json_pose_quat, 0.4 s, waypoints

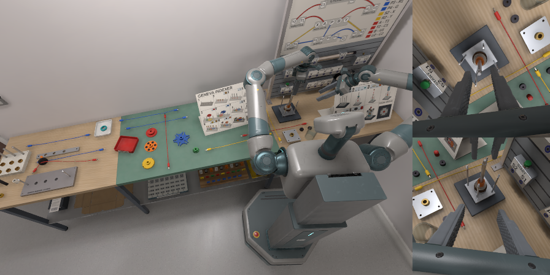R 564 -206 234, 28 53 -80, 88 -47 0, 62. L 627 -68 227, 0 -1 -100, -96 27 0, 36. Base. Camera -378 445 1192, 58 6 -82, -2 -100 -8
{"right": {"position": [0.564, -0.206, 0.234], "rotation": [0.163, -0.812, -0.489, -0.273], "gripper": 0.062}, "left": {"position": [0.627, -0.068, 0.227], "rotation": [0.004, 0.603, -0.798, 0.002], "gripper": 0.036}, "base": [0.000, 0.000, 0.000]}

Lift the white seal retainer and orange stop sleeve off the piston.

{"right": {"position": [0.585, -0.136, 0.154], "rotation": [0.187, -0.810, -0.419, -0.365], "gripper": 0.055}, "left": {"position": [0.633, -0.065, 0.225], "rotation": [0.000, 0.602, -0.799, 0.003]}}
